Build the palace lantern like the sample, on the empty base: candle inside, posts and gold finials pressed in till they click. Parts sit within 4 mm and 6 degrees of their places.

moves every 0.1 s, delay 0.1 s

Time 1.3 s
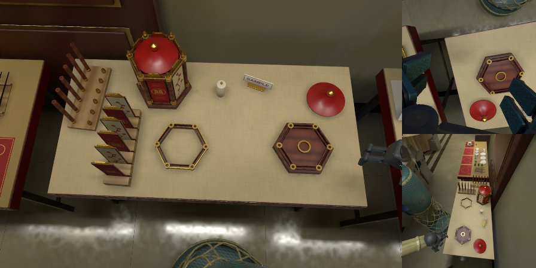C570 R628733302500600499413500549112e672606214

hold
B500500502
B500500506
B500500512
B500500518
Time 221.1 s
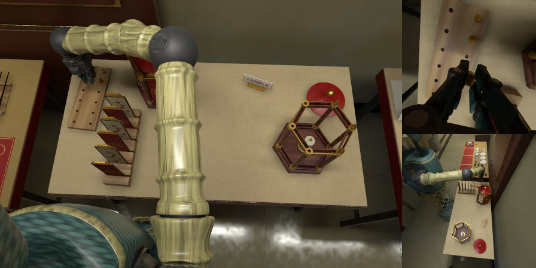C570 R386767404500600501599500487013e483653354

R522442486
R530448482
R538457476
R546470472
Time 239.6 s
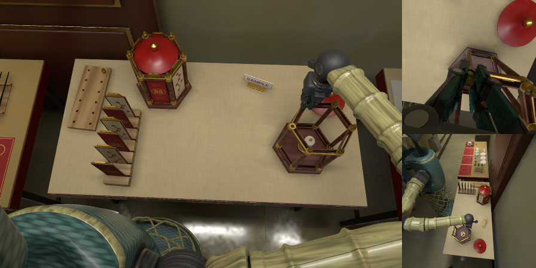C570 R585748364500600501599500487013e610651254

R500512500
R500513500
R500516500
R500501501
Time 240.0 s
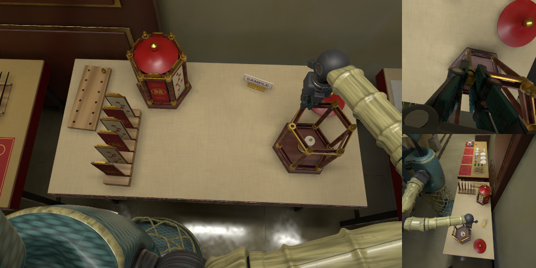C570 R585749364501600501599499487013e610651254

hold
hold
R499501500
hold
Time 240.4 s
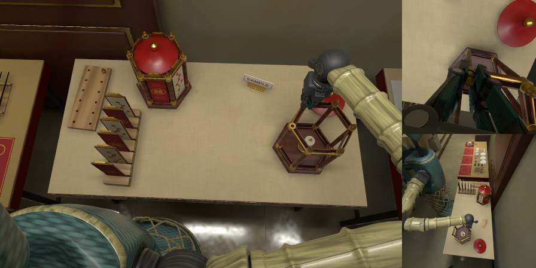C570 R585749365500600500599500487013e610651254

hold
R500500500
hold
hold
hold
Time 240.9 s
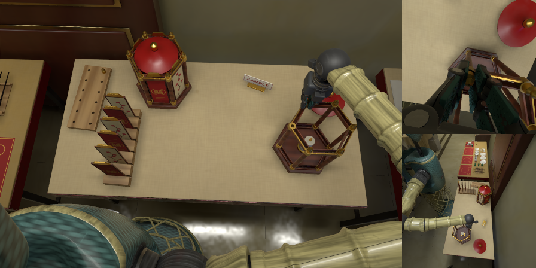C570 R585749365500600500599500487013e610651254

R499500500500500500519
hold
hold
hold
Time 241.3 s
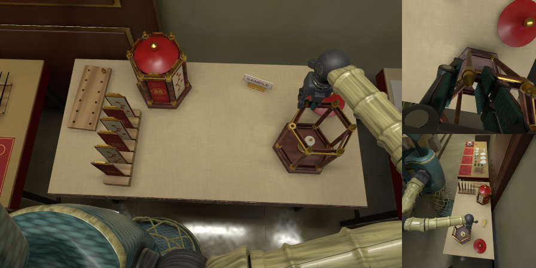C570 R585749365500600500599500487032e610651254

hold
R499491500
R499480499
R492471500
R481468503
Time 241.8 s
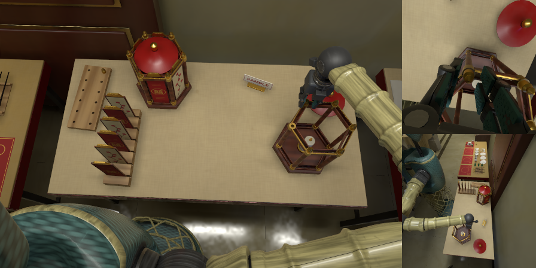C570 R585743365500600500599500487032e610649252

R464472508
R448479512
R439487514
R437493514
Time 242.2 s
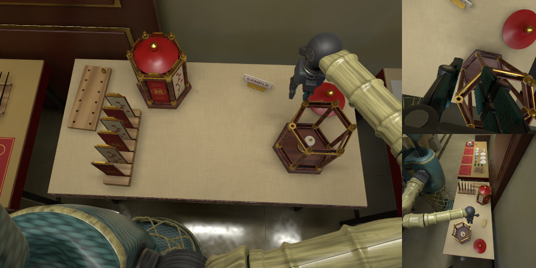C570 R568733368500600500599500487032e606641261

R436497514e483486538
R437499513e481487539
R437500514500500501500
R436500514
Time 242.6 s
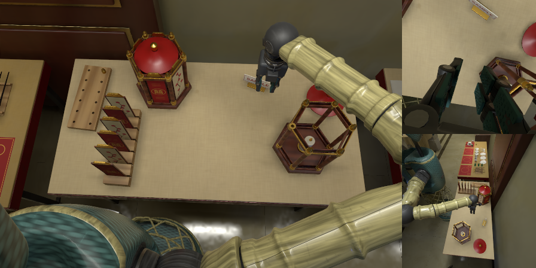C570 R537732375501600500599499487032e597634278

R436499514
R437500514
R436500515
R437500516
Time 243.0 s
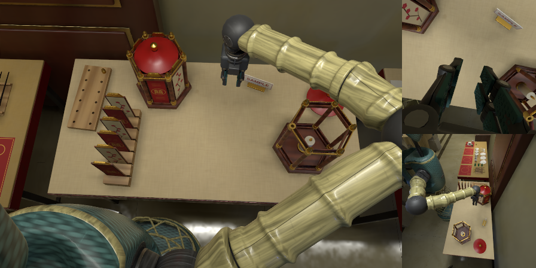C570 R513731380501600500599499487032e582627297

R438500516500500501500e465495540
R438500516e463497539
R438499516e460497538
R438499517
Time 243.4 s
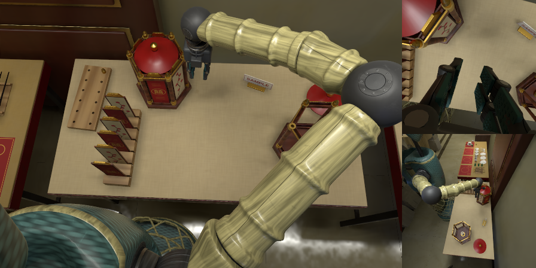C570 R483731388501600500599499487032e565625315

R437499517
R438500518
R439500519
R440500520
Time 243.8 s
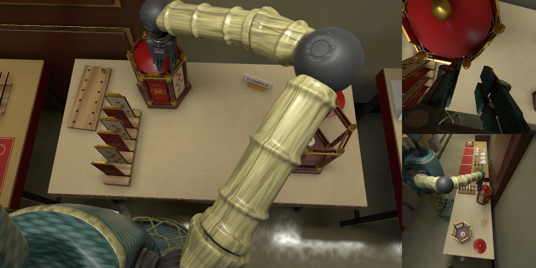C570 R456731395501600499599499487032e544625330

R440500521
R440500523
R441500524
R442500526
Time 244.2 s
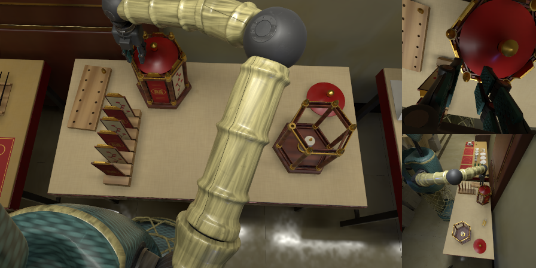C570 R430732405501600499599499487032e521628342

R444500529
R445502532
R448511533
R452523532
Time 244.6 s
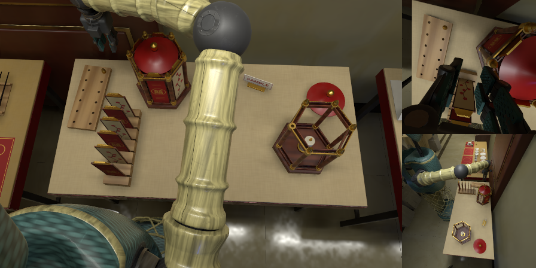C570 R406733418500600499599499487032e497637350

R460536528
R468547524
R476556518
R483559513
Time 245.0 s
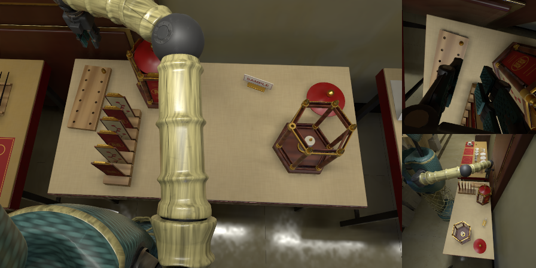C570 R391752428500600499599500487032e477656355

R489562510
R493563507
R496561504
R499558503
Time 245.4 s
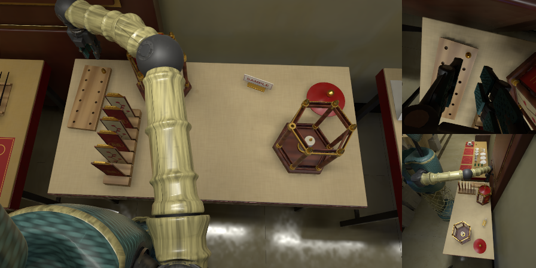C570 R386779431500600499599500487032e468675355

R501546502
R502532501
R503518501
R502507500
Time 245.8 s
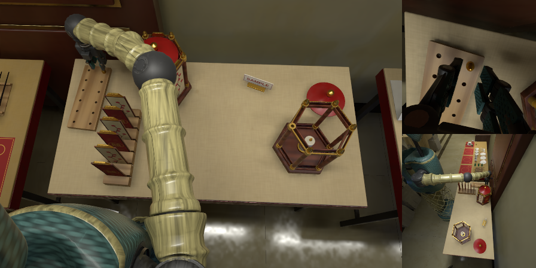C570 R386793431500600499599500487032e464686355

hold
hold
hold
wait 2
R501500500
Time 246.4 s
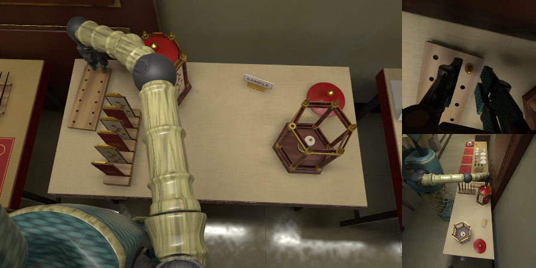C570 R386794431500600500599500487032e465686355

hold
hold
hold
R500507499
R500515499
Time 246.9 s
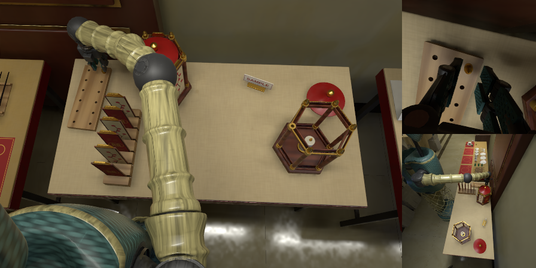C570 R387795431500600500599500487032e465687355

R499520500
R500520501
R500516499
R500510500
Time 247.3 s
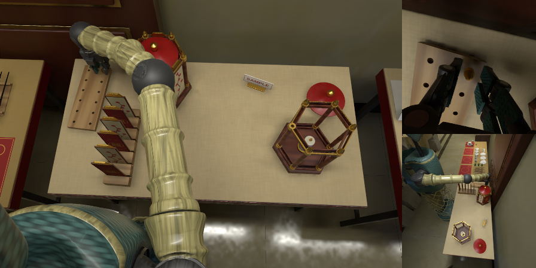C570 R386803431500600500599500487032e462693354

R500505500
hold
hold
hold
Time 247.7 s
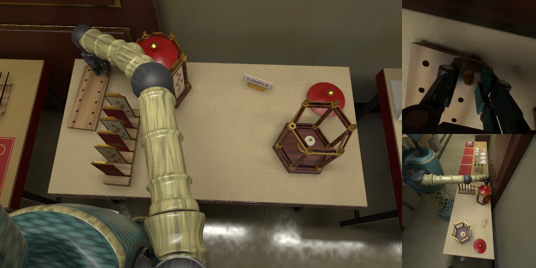C570 R386804431500600500599500487032e462695353

R500500499500500500468
hold
R500500500
hold
hold
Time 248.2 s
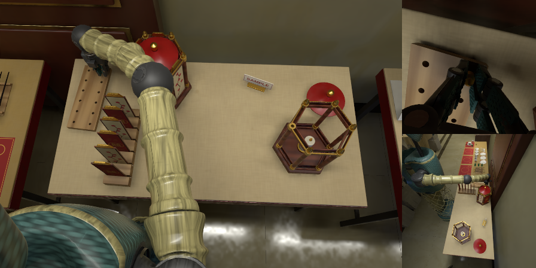C570 R386805431500600500599500487013e462695353

hold
R500493500
R500481500
R501466499
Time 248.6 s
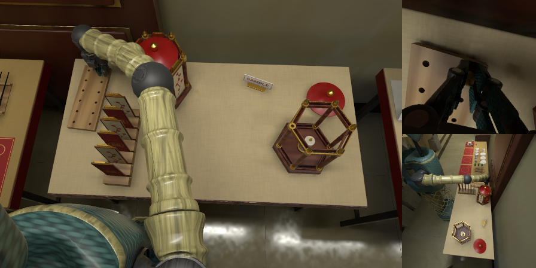C570 R386803431500600500599500487013e463692354

R502453498e513462505
R503444498e514455504
R503439497
R506438495
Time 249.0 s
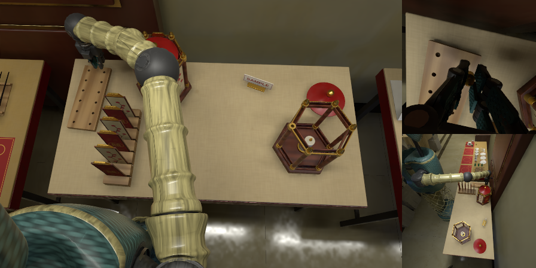C570 R387778430500600501599500487013e469673356

R509438493
R512439490
R516440486
R521444481
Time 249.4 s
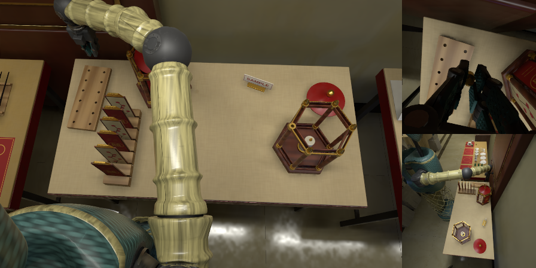C570 R391755427500600501599500487013e481653354

R528450476
R536460470
R542474465e549464485
R547486462
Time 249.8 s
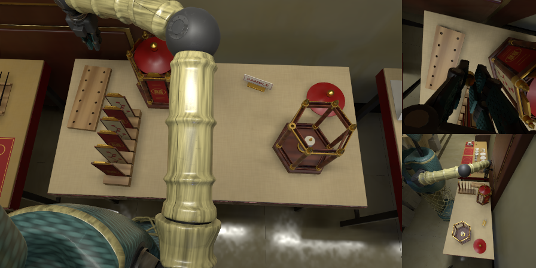C570 R404736416500600501599500487013e500636349

R550494462
R553499464
R555500467
R556501469
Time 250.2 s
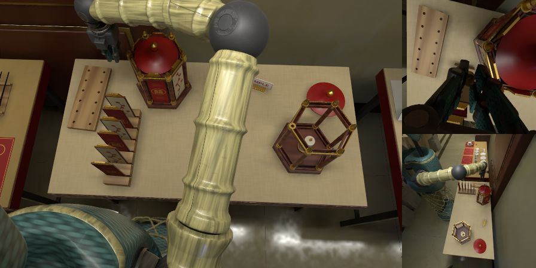C570 R426734400500600501599500487013e523627341

R556500470
R557500472
R558500473
R559501474
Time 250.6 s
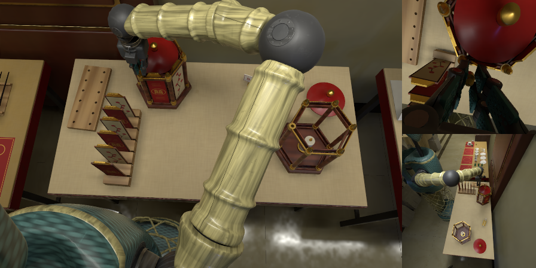C570 R450733388500600501599500487013e545622328

R558500475
R559500476
R558500477
R560501477
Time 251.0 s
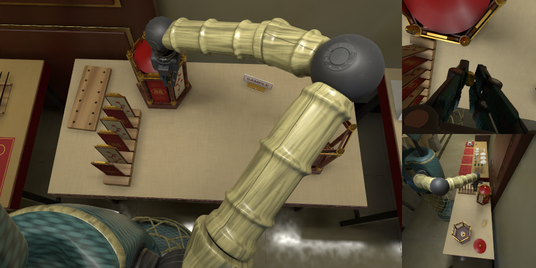C570 R479733376500600500599501487013e566622312

R559501478
R559500478e544511454
R559500478
R560500479
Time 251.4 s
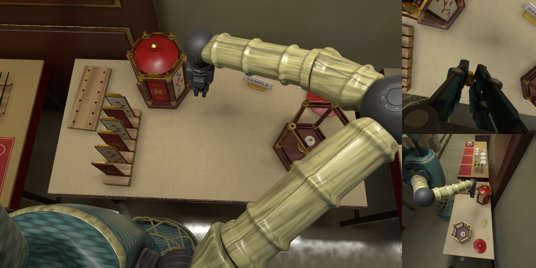C570 R501733368499600500599501487013e585626292

R561501479
R560501479
R559500479
R560500479e529524445
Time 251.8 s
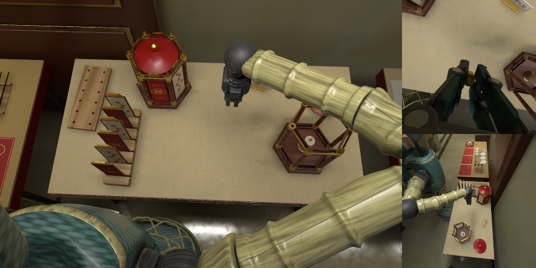C570 R527734359499600500599501487013e600633269

R560501480
R561504480
R561506480
R557512480
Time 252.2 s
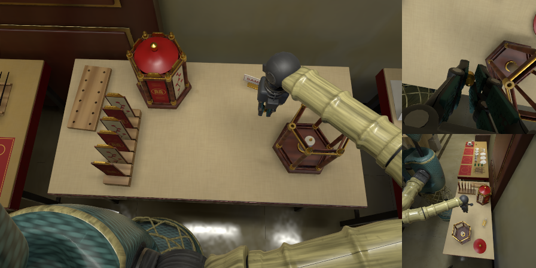C570 R556735349499600500599501487013e610645246

R550518483
R536522488
R519522494
R507517498
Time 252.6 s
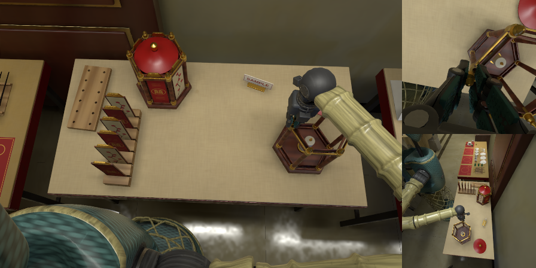C570 R572744343499600500599501487013e613654235

hold
hold
hold
hold
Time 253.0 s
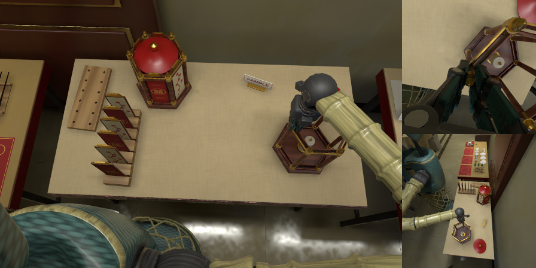C570 R572745343500600500599500487013e613655235

R499501500
R498503501
R498504501
R498504500
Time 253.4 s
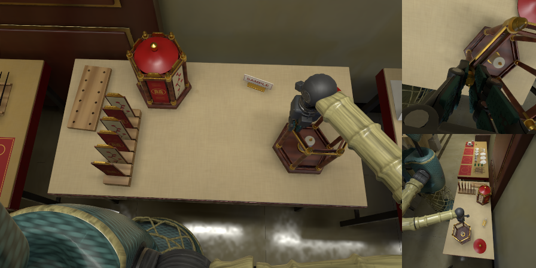C570 R572746343500600500599500487013e613655236

R499504500
R499505500
R499505500
R499505500
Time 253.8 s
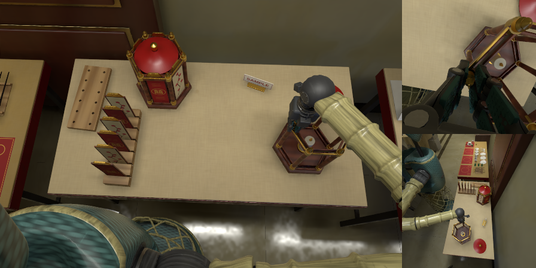C570 R572748344500600500599500487013e613655237

R500507500
R500509500500500500500
R500511499
R500513499
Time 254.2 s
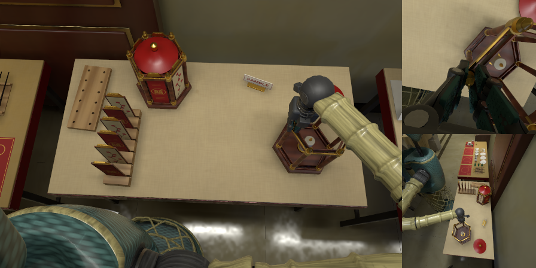C570 R572748344500600500599500487013e613654237

R500515499
R500501501
hold
hold
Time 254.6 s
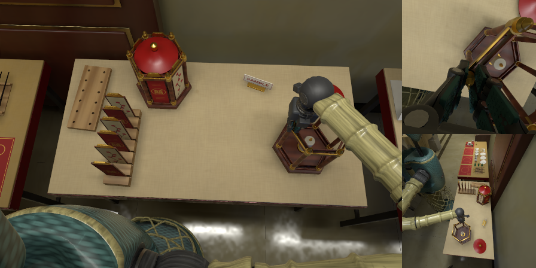C570 R572749344500600500599500487013e613655237

R499500500
hold
hold
R499500500500500500515
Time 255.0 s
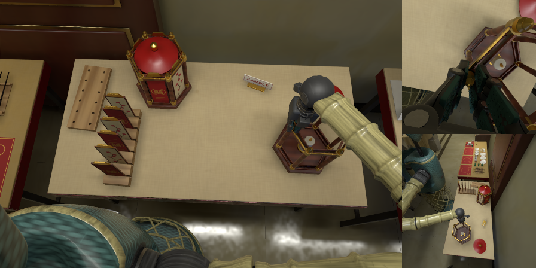C570 R572749344500600500599500487013e613655237

R499500499
hold
hold
R499497500
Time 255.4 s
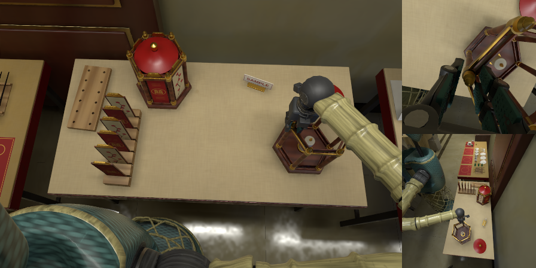C570 R572749343500600500599500487028e613655237

R499488500
R496479500500499500500
R485476499500496500500
R471479498500492500500
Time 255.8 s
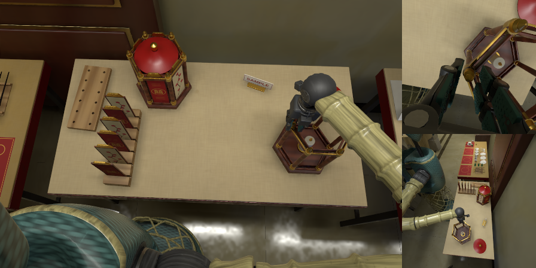C570 R570743343500600500599500488028e613653235

R456486498500488500500
R444492497500484500500
R439497497500483500500
R438498496500483500500
